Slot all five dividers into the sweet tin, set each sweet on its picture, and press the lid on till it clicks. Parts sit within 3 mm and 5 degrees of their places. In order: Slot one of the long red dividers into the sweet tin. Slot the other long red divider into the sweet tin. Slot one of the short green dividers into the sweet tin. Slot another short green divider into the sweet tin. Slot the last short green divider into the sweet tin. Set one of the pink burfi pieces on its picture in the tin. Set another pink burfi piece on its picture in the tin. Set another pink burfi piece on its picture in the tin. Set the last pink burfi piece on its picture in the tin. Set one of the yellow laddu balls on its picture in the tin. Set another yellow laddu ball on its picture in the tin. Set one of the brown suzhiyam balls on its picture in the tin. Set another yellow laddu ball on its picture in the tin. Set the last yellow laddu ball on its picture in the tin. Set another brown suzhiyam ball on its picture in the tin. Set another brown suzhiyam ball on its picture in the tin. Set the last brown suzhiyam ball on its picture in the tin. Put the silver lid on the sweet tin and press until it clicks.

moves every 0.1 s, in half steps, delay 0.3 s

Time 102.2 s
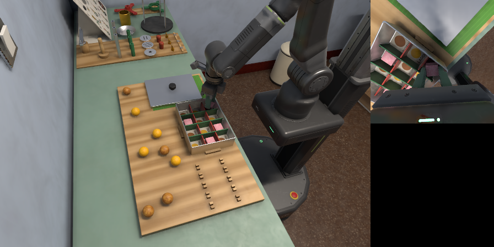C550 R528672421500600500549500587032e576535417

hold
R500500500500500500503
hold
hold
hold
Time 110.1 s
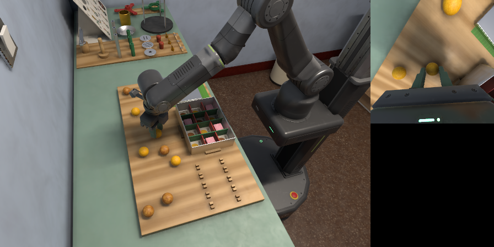C550 R476675387500600501548499588031e547558398

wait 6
R502498502
hold
hold
hold
R502482500
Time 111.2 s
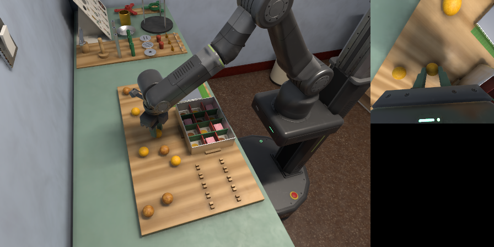C550 R476675387500600501548499588030e547558398

R504464500
R516440495
R531424490
R557428481
R582446472
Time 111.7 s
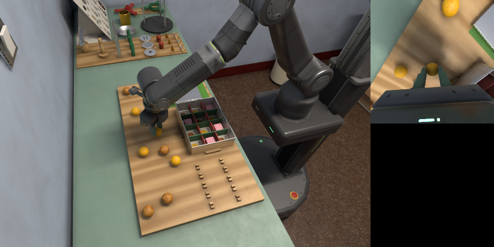C550 R476672387500600501548499588030e548556399

R598470467
R602490465
R598504467
R588510469
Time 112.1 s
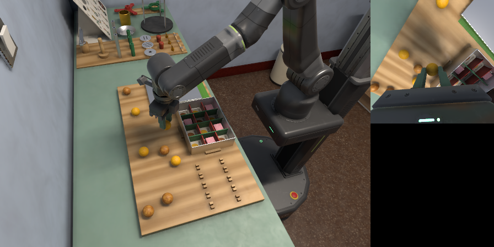C550 R488658383500600501548499588030e562545400

R563516479
R537518490
R514512497
hold
